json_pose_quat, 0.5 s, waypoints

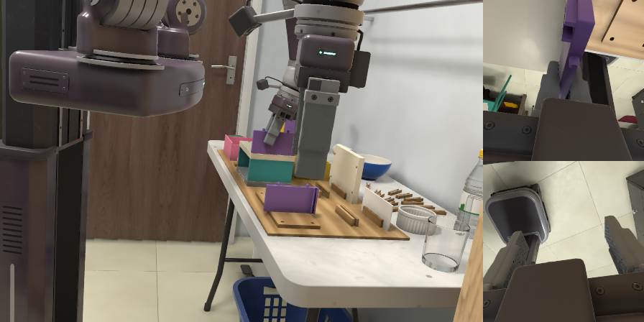R 344 -407 1021, 0 0 -100, 0 -100 0, 94. L 301 389 887, -29 -9 -95, 27 -96 0, 14. Base. Camera 299 -908 1124, -5 97 -23, 99 8 11
{"right": {"position": [0.344, -0.407, 1.021], "rotation": [0.000, 1.000, 0.000, -0.001], "gripper": 0.094}, "left": {"position": [0.301, 0.389, 0.887], "rotation": [0.023, 0.979, 0.132, -0.153], "gripper": 0.014}, "base": [0.000, 0.000, 0.000]}

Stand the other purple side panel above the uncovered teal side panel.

{"right": {"position": [0.344, -0.408, 1.021], "rotation": [0.001, 1.000, 0.000, 0.000]}, "left": {"rotation": [0.023, 0.980, 0.127, -0.152], "gripper": 0.030}}
